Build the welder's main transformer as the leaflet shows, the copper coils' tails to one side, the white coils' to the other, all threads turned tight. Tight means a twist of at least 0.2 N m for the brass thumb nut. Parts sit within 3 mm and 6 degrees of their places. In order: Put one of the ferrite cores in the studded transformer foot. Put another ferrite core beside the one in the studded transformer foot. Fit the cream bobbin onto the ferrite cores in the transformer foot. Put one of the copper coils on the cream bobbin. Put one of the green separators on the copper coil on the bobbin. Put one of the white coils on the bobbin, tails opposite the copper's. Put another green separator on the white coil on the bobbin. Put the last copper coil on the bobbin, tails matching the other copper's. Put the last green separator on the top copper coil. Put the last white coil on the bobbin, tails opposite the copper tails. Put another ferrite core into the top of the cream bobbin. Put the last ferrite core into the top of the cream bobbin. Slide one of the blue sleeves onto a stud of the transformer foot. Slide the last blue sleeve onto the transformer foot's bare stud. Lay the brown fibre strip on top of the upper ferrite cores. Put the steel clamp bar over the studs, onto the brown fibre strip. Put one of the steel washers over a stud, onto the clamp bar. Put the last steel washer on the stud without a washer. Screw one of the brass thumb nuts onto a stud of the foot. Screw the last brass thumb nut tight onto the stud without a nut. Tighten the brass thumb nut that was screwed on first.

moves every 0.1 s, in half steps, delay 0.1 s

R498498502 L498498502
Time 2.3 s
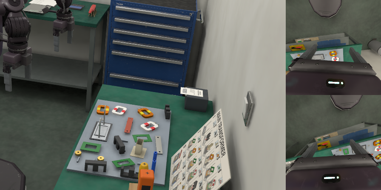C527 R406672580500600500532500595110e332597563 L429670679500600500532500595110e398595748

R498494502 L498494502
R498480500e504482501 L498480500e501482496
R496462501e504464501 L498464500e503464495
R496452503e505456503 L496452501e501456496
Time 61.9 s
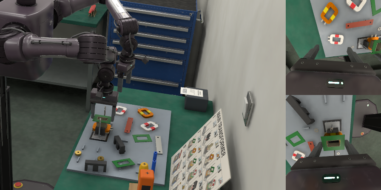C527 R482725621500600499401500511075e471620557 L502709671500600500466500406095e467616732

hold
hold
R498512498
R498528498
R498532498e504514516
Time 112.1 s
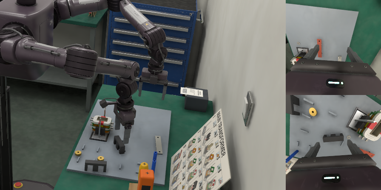C527 R504726593500600500462500593093e465625538 L533709653500600500599500489095e482614701

R498526500 L498500500
R498522500
R498520500
R498520500e506508511
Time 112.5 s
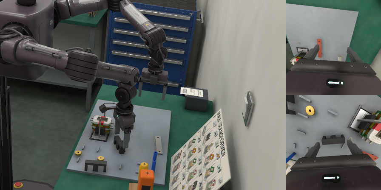C527 R504731593501600500462500593093e465628539 L533709653500600500599500489095e482614701

hold
R498500500
hold
hold
R498500500500500500479
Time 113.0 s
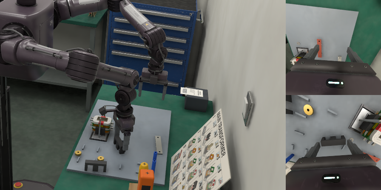C527 R504734593501600500462500593093e466629540 L533709653500600500599500489095e482614701

hold
hold
hold
hold
hold
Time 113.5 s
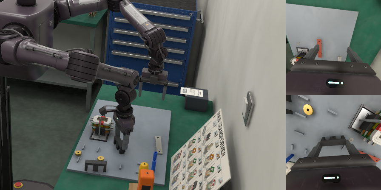C527 R504734593500600500462500593080e466629540 L533709653500600500599500489095e482614701

R496494499
R496470499
R498442502500496500500
R493422509500480500500
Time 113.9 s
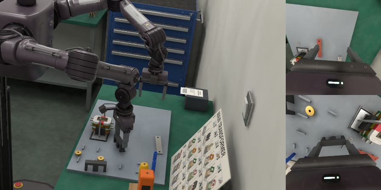C527 R504730593500600500462500592080e465628539 L533709653500600500599500489095e482614701

R484416514500462500500
R477428522498440500500e496448511
R472444528498424500500e499452518
R470458533500418500500e499462518
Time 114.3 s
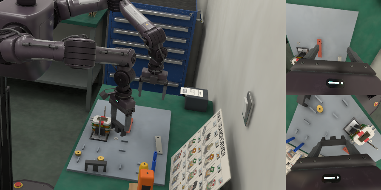C527 R501713597501600500431500573080e463617538 L533709653500600500599500489095e482614701

R468468533500414500500e499466518
R468474531500414500500e502472524
R468476533500414500500e501474522
R468478533500414500500e500472524
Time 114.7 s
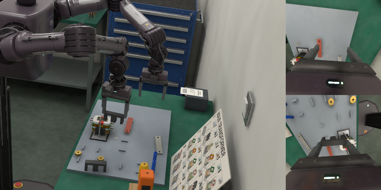C527 R494707604500600500401500515080e463609542 L533709653500600500599500489095e482614701

R468478531500414500500e498472525
R468478531500414500500e498472525
R468478531500414500500e498472527
R468480533500414500500e498474527
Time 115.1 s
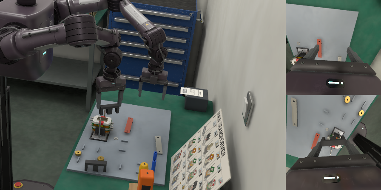C527 R487702611500600500413500451080e462602547 L533709653500600500599500489095e482614701

R468486531500414500500e498478529
R470496531500416500500e500484530
R472510528500422502500e503490532
R477530522500438500500
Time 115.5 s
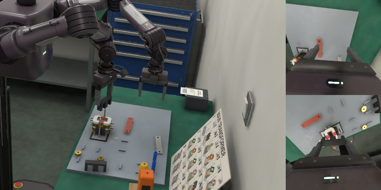C527 R481701618500600500461500408080e462597554 L533709653500600500599500489095e482614701

R482546515502456500500
R489552508502476500500
R496548501
R498528498
